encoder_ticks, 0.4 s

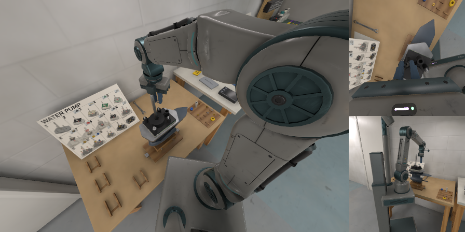R joints -35 5 12 107 -1 68 57, 347 293 344, 1 0 -100, -18 -98 0, 15. Torso joints 464. Base. Head 9 55. Camera -6 162 740, 57 9 -82, 15 -99 0
1652,2107,2179,3267,2031,2819,2699,15,464,0,0,2048,2147,2672

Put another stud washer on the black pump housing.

1642,2096,2185,3318,2034,2778,2765,12,464,0,0,2048,2148,2672
